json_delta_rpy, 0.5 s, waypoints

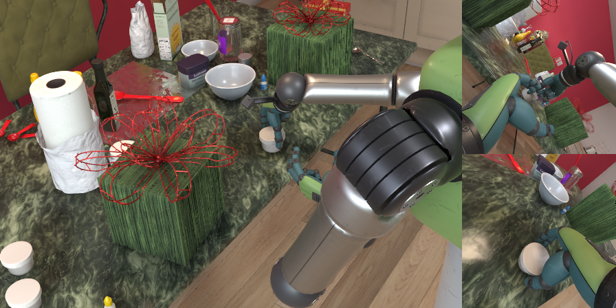R 683 -82 42, 1 0 -100, 94 -34 1, 75, tips 15 2 124, 24 93 126, 6 92 126, -10 42 58, -22 41 52. L 511 -77 78, 69 -68 26, -70 -71 0, 80, tips 15 0 124, 23 -94 125, 6 -94 125, -10 -40 66, -21 -39 60. Camera -319 687 932, 68 -43 -60, -57 -82 -6

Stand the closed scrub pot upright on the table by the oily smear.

{"right": {"position": {"x": 0.1, "y": 0.3, "z": 1.2}, "grip": 0.88, "thumb": {"thumb_x": 0.0, "thumb_y": -6.1, "thumb_z": -0.2}, "index": {"index_x": -0.1, "index_y": 4.1, "index_z": -0.2}, "middle": {"middle_x": 0.0, "middle_y": 5.6, "middle_z": -0.1}, "ring": {"ring_x": 0.1, "ring_y": -1.7, "ring_z": 7.7}, "little": {"little_x": 0.3, "little_y": -1.1, "little_z": 5.6}}, "left": {"rotation": {"roll": 0.1, "pitch": -0.4, "yaw": 0.0}, "thumb": {"thumb_x": 0.0, "thumb_y": 0.8, "thumb_z": 0.0}, "index": {"index_x": 0.0, "index_y": -0.9, "index_z": 0.2}, "middle": {"middle_x": 0.0, "middle_y": -0.6, "middle_z": -0.4}, "ring": {"ring_x": -0.2, "ring_y": -0.4, "ring_z": -0.7}, "little": {"little_x": 0.6, "little_y": -0.1, "little_z": -0.5}}}
